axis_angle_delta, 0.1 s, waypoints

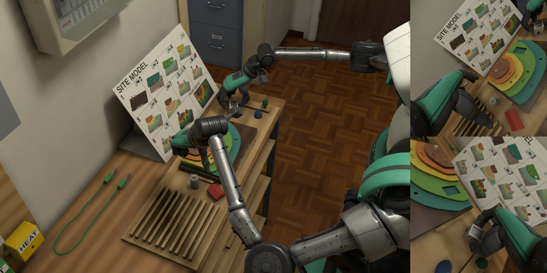R 604 -241 49, 0 -1 -100, 89 45 0, 45, tips 15 17 124, 24 76 125, 6 77 125, -10 40 66, -21 39 59. L 578 122 144, -2 1 -100, -92 40 2, 96, tips 15 13 123, 24 -106 124, 6 -106 125, -10 -40 66, -22 -39 60. Base. Camera 190 780 973, 33 -63 -70, -90 -43 -4

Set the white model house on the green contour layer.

right rotation: 0.96 -0.18 -0.22 0.4; gripper: 2.4; thumb: 0.0 1.1 0.0; index: 0.0 -1.2 0.0; middle: 0.0 -1.2 0.0; ring: 0.0 0.0 0.0; little: -0.1 0.0 0.1
left position: 0.0 0.0 0.0; thumb: 0.0 0.0 0.1; index: 0.0 0.0 0.0; middle: 0.0 0.0 0.0; ring: 0.0 0.0 0.1; little: 0.0 0.0 0.0
base: 0.0 0.0 0.0
